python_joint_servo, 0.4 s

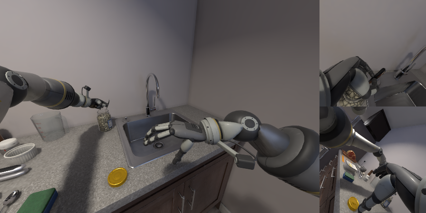R joints 94 34 -61 115 124 -46 -39, 488 87 192, -16 62 -77, -20 74 64, 81, tips 12 -9 104, 17 87 105, 3 87 106, -11 88 102, -24 86 87. L joints -29 138 -10 54 -121 -37 -19, 794 531 167, 55 -67 -50, -72 -68 11, 0, tips 15 -29 91, 16 -46 91, 5 -37 54, -9 -35 48, -18 -35 43. Torso joints 170. Camera 279 27 395, 90 28 -34, 30 -96 0
right.servo_j([1.646, 0.591, -1.058, 2.012, 2.157, -0.801, -0.675])
right.gripper.move(0.081)
right.move_thumb(0.012, -0.009, 0.104)
right.move_index(0.017, 0.087, 0.105)
right.move_middle(0.003, 0.087, 0.106)
right.move_ring(-0.011, 0.088, 0.102)
right.move_little(-0.024, 0.086, 0.087)
left.servo_j([-0.505, 2.416, -0.172, 0.934, -2.107, -0.642, -0.327])
left.gripper.move(0.000)
left.move_thumb(0.015, -0.029, 0.091)
left.move_index(0.016, -0.046, 0.091)
left.move_middle(0.005, -0.037, 0.054)
left.move_ring(-0.009, -0.035, 0.048)
left.move_little(-0.018, -0.035, 0.043)
torso.move(0.170)

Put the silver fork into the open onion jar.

right.servo_j([1.652, 0.593, -1.056, 2.017, 2.156, -0.799, -0.668])
right.move_thumb(0.012, -0.009, 0.103)
right.move_middle(0.003, 0.088, 0.106)
right.move_little(-0.024, 0.087, 0.087)
left.servo_j([-0.529, 2.455, -0.197, 0.892, -2.245, -0.652, -0.182])
left.move_thumb(0.015, -0.030, 0.090)
left.move_index(0.016, -0.045, 0.091)
left.move_middle(0.005, -0.038, 0.054)
left.move_ring(-0.009, -0.036, 0.048)
torso.move(0.169)
